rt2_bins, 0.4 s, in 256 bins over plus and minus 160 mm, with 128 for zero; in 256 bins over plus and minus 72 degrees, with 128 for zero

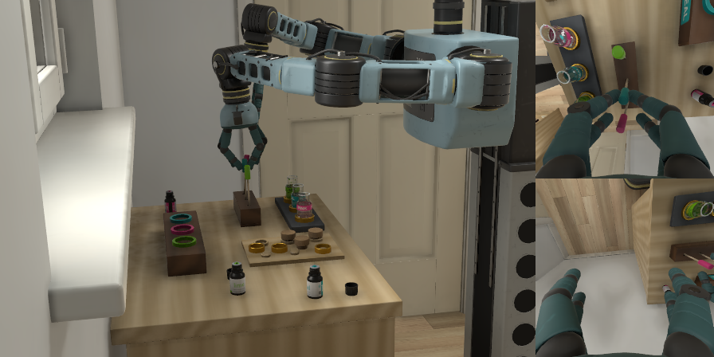R 468 -234 201, 17 -1 -99, 9 100 0, 112, tips 19 -66 131, 19 66 131, -19 66 131, -19 -66 131. L 504 -31 122, -8 2 -100, 99 -13 -8, 6, tips 19 11 130, 19 -12 132, -19 -24 131, -19 24 131. Base. Camera 684 1572 522, -14 -95 -26, -99 15 -3

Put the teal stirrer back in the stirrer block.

0 128 128 128 128 128 128 0 128 128 128 128 128 128 128 128 128 128 128 128 128 128 128 128 128 128 235 128 138 132 128 113 134 128 126 128 128 130 128 128 128 128
